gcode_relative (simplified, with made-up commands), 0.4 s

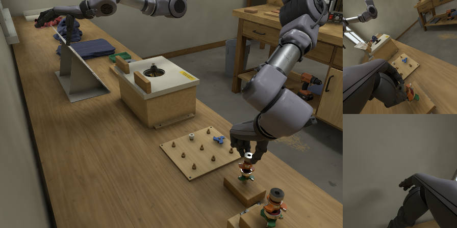R 679 -173 1189, 58 -12 -80, 66 -50 56, 96, tips 15 -12 123, 26 105 124, 5 106 125, -16 106 122, -40 102 103. L 350 528 978, 0 0 -100, 14 99 0, 18, tips 15 -31 124, 22 -64 125, 5 -64 125, -12 -43 55, -28 -40 51. Base. Camera 795 920 1463, -40 -75 -53, -87 49 -3

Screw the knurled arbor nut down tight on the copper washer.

T2 G91 G1 X-0.3 Y0.4 Z-1.2 A0.1 B0.0 C3.8 S20.3
T2 M100 (thumb) 0.0 14.5 4.0
T2 M100 (index) 1.0 -8.8 2.2
T2 M100 (middle) 0.0 -7.8 2.7
